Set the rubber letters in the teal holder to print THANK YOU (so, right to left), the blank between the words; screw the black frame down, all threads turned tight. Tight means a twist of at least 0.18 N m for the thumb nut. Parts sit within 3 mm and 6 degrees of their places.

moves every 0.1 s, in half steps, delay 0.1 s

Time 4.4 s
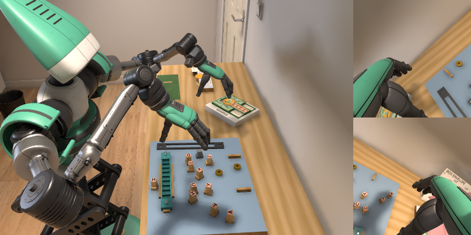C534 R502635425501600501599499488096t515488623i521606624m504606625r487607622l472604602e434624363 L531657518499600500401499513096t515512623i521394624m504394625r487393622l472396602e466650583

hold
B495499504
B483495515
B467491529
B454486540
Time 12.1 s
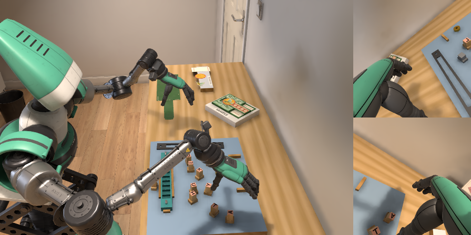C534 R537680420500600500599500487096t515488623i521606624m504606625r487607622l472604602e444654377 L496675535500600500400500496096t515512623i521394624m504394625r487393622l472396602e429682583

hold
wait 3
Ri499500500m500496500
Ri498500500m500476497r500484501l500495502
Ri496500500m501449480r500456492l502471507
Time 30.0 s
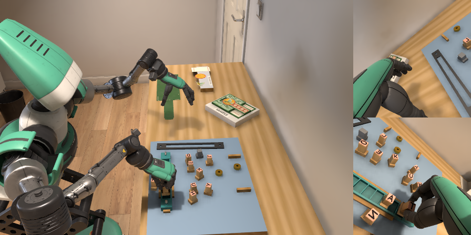C534 R485700443501600500600499505005t515532625i516560626m507545563r490542556l478541551e426636364 L496675535500600500400500496096t515512623i521394624m504394625r487393622l472396602e429682583

hold
R500500500498500499500
R501502498497504498500
R501506498495506497500
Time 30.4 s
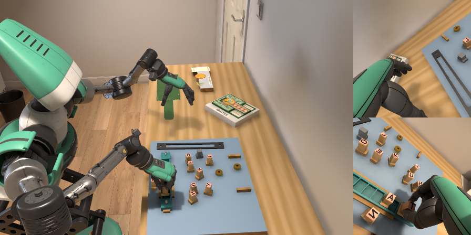C534 R485700443500600499600500504005t516533624i516560626m507545563r490543556l478542551e427636365 L496675535500600500400500496096t515512623i521394624m504394625r487393622l472396602e429682583

R501510498497506498500
R500510500
R500510500
R500508500
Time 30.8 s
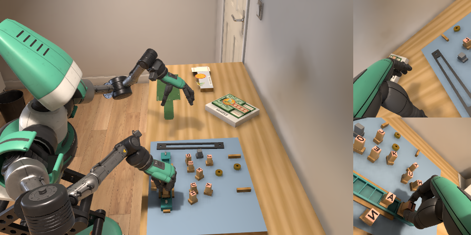C534 R486702443501600498600499501005t516533624i516560626m507545563r490543556l478542551e428636366 L496675535500600500400500496096t515512623i521394624m504394625r487393622l472396602e429682583

R498510499
R498510499
R500510500
R500508500
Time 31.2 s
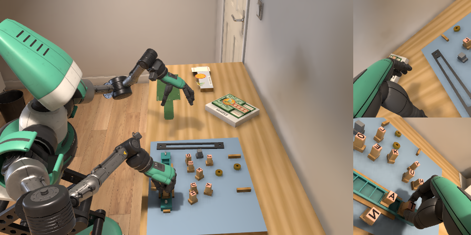C534 R486704443501600498600499501005t516533624i516560626m507545563r490543556l478542551e428637366 L496675535500600500400500496096t515512623i521394624m504394625r487393622l472396602e429682583

R500508500e502498501
R498508499e501494503
Re501496503
R499502502
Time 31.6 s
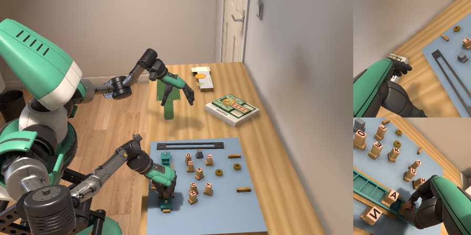C534 R486706443501600498600499501005t516532624i516560626m507545563r490543556l478542551e429637366 L496675535500600500400500496096t515512623i521394624m504394625r487393622l472396602e429682583

hold
R500500500t503512497i501489497 L500500500
hold
hold
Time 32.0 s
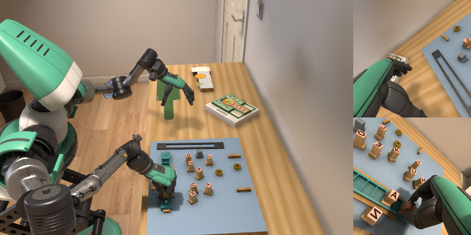C534 R486706443501600498600499501005t516532624i516560626m507545563r490543556l478542551e429637366 L496675535500600500400500496096t515512623i521394624m504394625r487393622l472396602e429682583

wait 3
Rt502510497i501490497
Rt501504499i501496499
Rt500499500i500501500
Rt500499500
